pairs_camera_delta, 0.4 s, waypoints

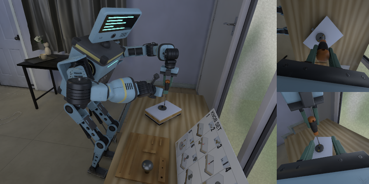R 145 -6 983, 61 4 79, 76 25 -60, 52. L 197 -53 1092, -4 88 47, 93 20 -30, 32. Base. Camera 692, 3 -88 -47

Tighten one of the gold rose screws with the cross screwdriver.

L: position x=+0 y=+5 z=+3 rotation rx=+0.0 ry=+0.8 rz=+0.4 grip=-32 | base forward=+0 left=+0 turn_left=+0.0
